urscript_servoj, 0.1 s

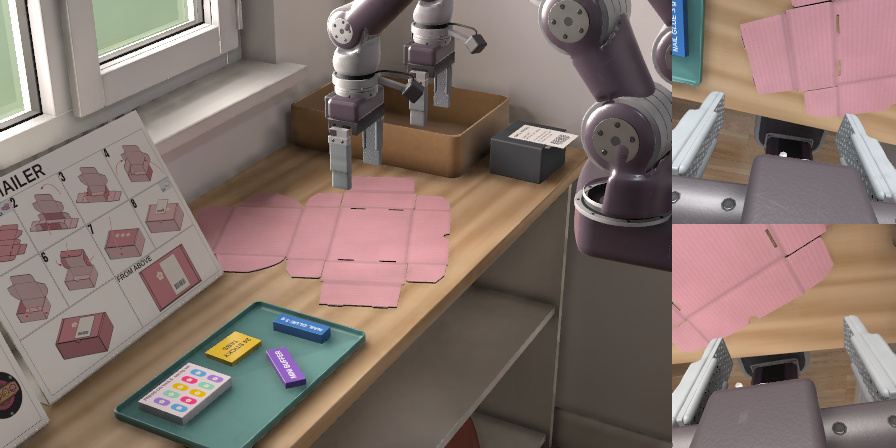R joints -4 27 13 94 0 45 4, 484 -163 206, 0 0 -100, 0 -100 0, 94. L joints -8 28 12 94 0 45 7, 483 131 208, 0 0 -100, -1 -100 0, 94. Torso joints 695. Base. Camera -212 1547 877, 41 -80 -44, -89 -45 -2
servoj([-0.0636, 0.4799, 0.2292, 1.6428, 0.0026, 0.7843, 0.0636]) # right
rq_move(0) # right
servoj([-0.1332, 0.4922, 0.2064, 1.6454, 0.0007, 0.7940, 0.1254]) # left
rq_move(0) # left
set_torso([0.695])
set_base([0.000, 0.000, 0.0000])

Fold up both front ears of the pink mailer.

servoj([-0.0653, 0.4648, 0.2323, 1.6585, 0.0017, 0.7771, 0.0659]) # right
servoj([-0.1326, 0.4785, 0.2093, 1.6596, 0.0006, 0.7872, 0.1249]) # left
set_base([0.020, -0.006, -0.0025])
